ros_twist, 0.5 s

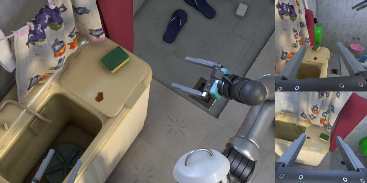R 290 -318 408, 87 5 -50, 11 -99 9, 80. L 444 75 316, 20 -98 -10, -97 -21 12, 80. Camera 136 180 1664, 17 -28 -94, -83 -56 1

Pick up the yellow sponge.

right_twist: {linear: {x: 0.000, y: 0.000, z: -0.039}, angular: {x: 0.00, y: 0.00, z: 0.00}}
right_gripper: {position: 0.080}
left_twist: {linear: {x: 0.000, y: 0.000, z: -0.038}, angular: {x: 0.00, y: 0.00, z: 0.00}}
left_gripper: {position: 0.080}
